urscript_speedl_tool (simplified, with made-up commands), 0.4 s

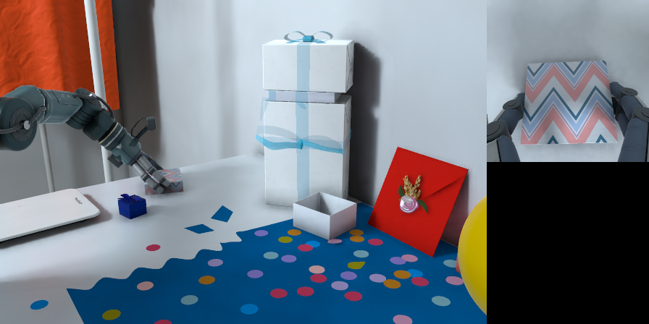R -193 403 1112, 66 74 13, 20 0 -98, 85, tips 0 -50 123, 10 49 123, -10 49 123. Camera 424, -1 32 95, 100 3 0

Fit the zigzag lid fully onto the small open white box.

speedl(in_tool([0.039, 0.008, -0.038, 0.01, 0.01, -0.01]), a=5)
rq_move(91)
set_thumb([0.000, 0.006, 0.000])
set_index([0.000, -0.009, 0.000])
set_middle([0.000, -0.009, 0.000])
